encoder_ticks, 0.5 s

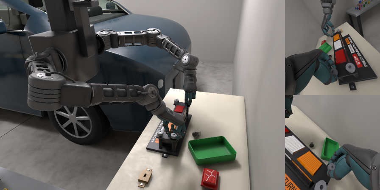R joints 97 46 -113 103 57 -48 62, 601 -168 960, 1 0 -100, 98 20 1, 18, tips 16 28 124, 24 60 125, 7 62 126, -10 43 56. L joints 88 41 -101 82 116 -48 -44, 600 131 962, 0 1 -100, -29 96 1, 18, tips 16 -30 124, 24 -63 125, 6 -62 125, -10 -43 56. Torso joints 372. Base. Camera 769 -866 1517, -36 82 -45, 93 37 -6
3156,2570,761,3216,2694,1498,2752,18,16,28,124,24,60,125,7,62,126,-10,43,56,3055,2510,895,2979,3363,1499,1548,18,16,-30,124,24,-63,125,6,-62,125,-10,-43,56,372,0,0,2048

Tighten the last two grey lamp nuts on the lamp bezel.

3101,2401,826,3118,2684,1048,3350,3,14,43,120,23,53,122,6,49,121,-10,42,57,2990,2304,999,2619,3468,1057,917,3,14,-45,119,22,-52,122,6,-53,121,-10,-42,56,375,0,0,2048
